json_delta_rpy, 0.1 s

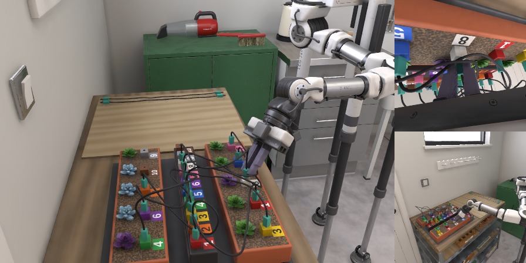R 691 413 97, 62 21 -76, -31 95 1, 11. Base. Camera 1076 1047 609, -32 -81 -48, -93 37 -1

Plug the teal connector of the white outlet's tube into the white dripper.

{"arm": {"position": {"x": 0.0, "y": 0.1, "z": -0.8}, "rotation": {"roll": -0.1, "pitch": 0.1, "yaw": 0.0}, "grip": 0.00}}
